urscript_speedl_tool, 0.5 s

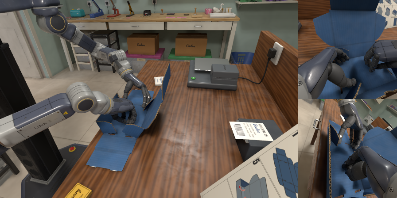R -114 433 524, 11 99 12, 65 -16 74, 0, tips 12 43 120, 23 46 124, 2 50 124, -13 51 122, -27 53 109. L -79 413 608, -14 77 -63, -97 0 23, 66, tips 15 -6 124, 21 -88 126, 5 -87 125, -12 -88 121, -28 -90 109. Base. Camera 448, -2 54 84, 100 4 0

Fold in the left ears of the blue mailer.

speedl(in_tool([0.000, 0.000, 0.000, 0.00, 0.00, 0.00]), a=5) # right
rq_move(255) # right
set_thumb([0.000, 0.000, 0.000]) # right
set_index([0.000, 0.000, 0.000]) # right
set_middle([0.000, 0.000, 0.000]) # right
set_ring([0.000, 0.000, 0.000]) # right
set_little([0.000, 0.000, 0.000]) # right
speedl(in_tool([0.000, 0.000, 0.000, 0.00, 0.00, 0.00]), a=5) # left
rq_move(75) # left
set_thumb([0.000, 0.000, 0.000]) # left
set_index([0.000, 0.000, 0.000]) # left
set_middle([-0.001, -0.002, 0.000]) # left
set_ring([0.000, 0.000, 0.000]) # left
set_little([0.000, 0.000, 0.000]) # left
set_base([0.000, 0.000, 0.000])
